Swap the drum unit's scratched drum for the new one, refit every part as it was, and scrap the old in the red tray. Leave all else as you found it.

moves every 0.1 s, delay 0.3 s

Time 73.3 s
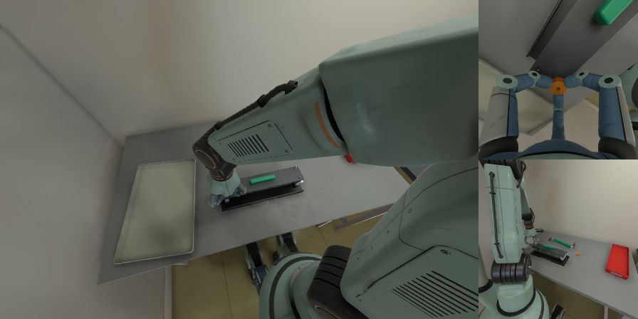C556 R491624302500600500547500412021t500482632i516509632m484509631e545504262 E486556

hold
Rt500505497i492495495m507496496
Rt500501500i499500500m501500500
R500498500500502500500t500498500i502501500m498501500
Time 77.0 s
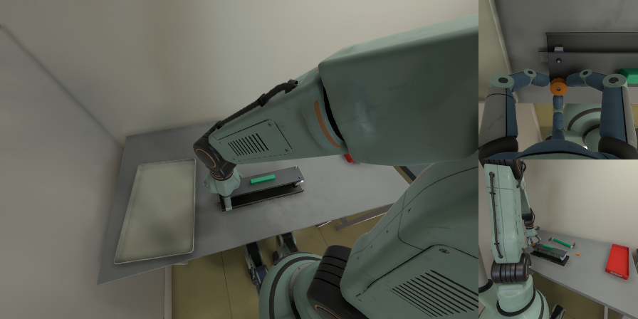C556 R491624302500600500594500466031t500476633i520511633m480511632e545504262 E486556

R500500499t500505500i496498500m504498500
R501499499500499500500
R501499500500498500500t500505500i496498500
R500500500500496500500t500501500i496498500m504498500
R500500500500489500500t500506496i491495494m508495495
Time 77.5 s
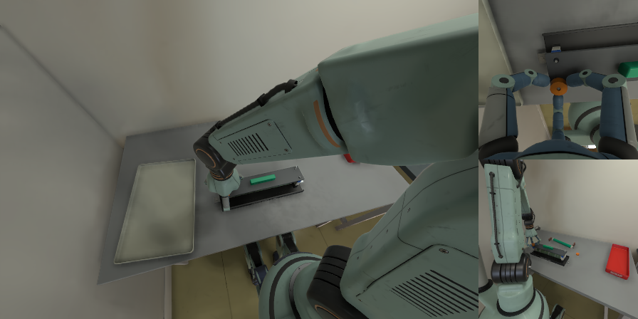C556 R491624302500600500593500463027t500478633i519511633m481511632e545504262 E486556

R500500500501480500500t500512491i483490486m516491487
R500500500501466500500t500516488i479488481m521489482
R500499500500453500500t500514491i482489485m519490485
R500499500500448500500
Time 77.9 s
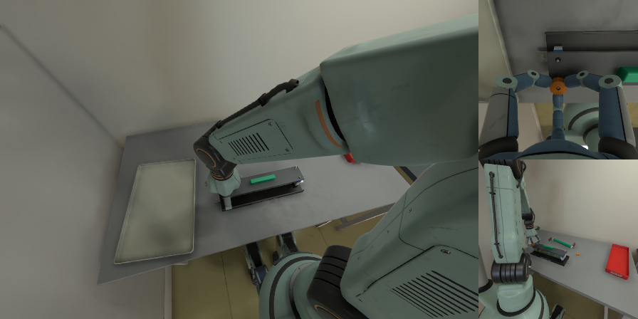C556 R491624302500600500597500474021t500481632i516509632m484509632e545504262 E486556

R500499500500447500500t500513491
R500499500500447500500t500512492i483489486m518491486
R500499500500447500500i484490487m517491487
R500499500500446501500
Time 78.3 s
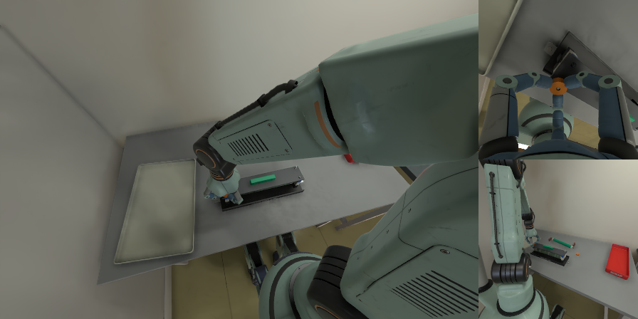C556 R491624302500600500590500543021t500481632i516509632m484509632e545504262 E486556

R500499500500447501500t500511493i485490488m516492488
R500499500501447500500
R500499500501447500500
R500499500500447500500
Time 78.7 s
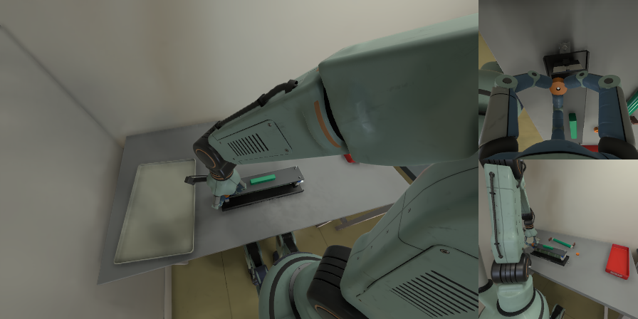C556 R491624302500600500532500595021t500481632i516509632m484509632e545504262 E486556

R500498500500447500500t500510493i485491488
R500498500500446500500m515492489
R500498500500446500500
R500498500500446500500t500510494
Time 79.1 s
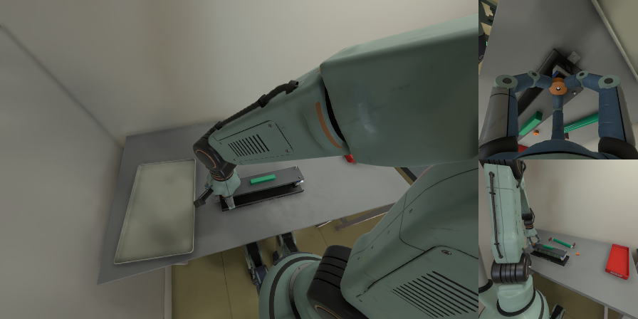C556 R491624302500600500454500589021t500481632i516509632m484509632e545504262 E486556

R500498500500446500500
R500498500500446500500
R500498500500446500500
R500498500501446500500
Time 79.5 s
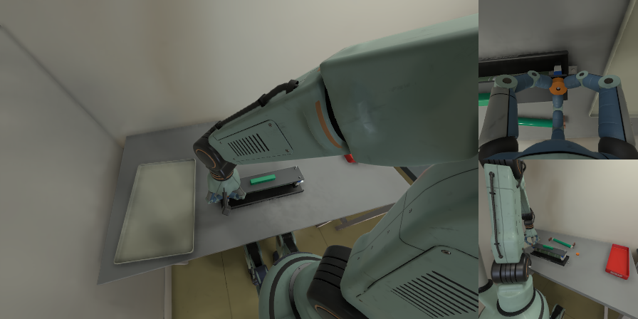C556 R491624302500600500404500528021t500481632i516509632m484509632e545504262 E486556

R500498500501446500500i486491489
R500498500500446500500
R500498500500446500500
R500498500500446500500
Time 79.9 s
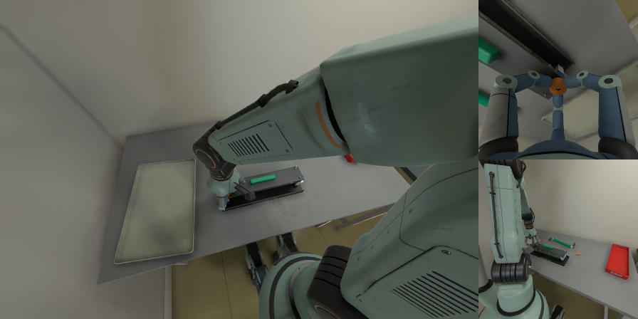C556 R492624302500600500413500450021t500481632i516509632m484509632e545504262 E486556

R500498500500447500500
R500498500500446500500
R500498500500446501500
R500498500500447501500
